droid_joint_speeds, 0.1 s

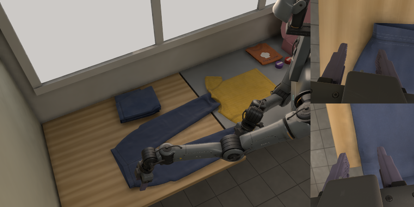R joints 7 -6 -58 110 -21 -98 35, 296 162 55, 26 25 -93, 68 -73 0, 50. L joints 53 16 8 38 11 -74 9, 712 502 54, 26 19 -95, 60 -80 1, 50. Torso joints 399. Base. Camera 327 1101 1355, 27 -63 -73, -95 -30 -9

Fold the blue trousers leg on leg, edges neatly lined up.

[0.07, 0.06, -0.09, -0.03, 0.02, 0.01, 0.11, 0.47, 0.03, -0.02, 0.02, -0.10, -0.03, 0.10, 0.00, 0.47, 0.000, 0.000, 0.000, 0.00]
